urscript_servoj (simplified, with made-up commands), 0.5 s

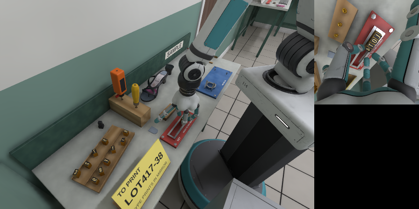R joints 11 22 138 -4 23 -117, 387 -69 858, -5 -2 -100, -34 94 0, 28, tips 0 -22 147, 113 -36 129, 13 18 147, -12 17 146, -112 -37 130. Torso joints 694. Base. Camera 619 338 1379, -19 -68 -71, -97 23 4
servoj([0.1888, 0.3818, 2.4014, -0.0730, 0.4081, -2.0379])
rq_move(211)
set_thumb([0.000, -0.022, 0.147])
set_index([0.113, -0.036, 0.129])
set_middle([0.013, 0.018, 0.147])
set_ring([-0.012, 0.017, 0.146])
set_little([-0.112, -0.037, 0.130])
set_torso([0.694])
set_base([0.000, 0.000, 0.0000])

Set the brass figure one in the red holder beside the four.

servoj([0.1142, 0.4783, 2.1950, -0.0582, 0.5114, -1.9631])
rq_move(210)
set_index([0.112, -0.036, 0.129])
set_little([-0.113, -0.037, 0.129])
set_base([0.000, 0.000, -0.0001])
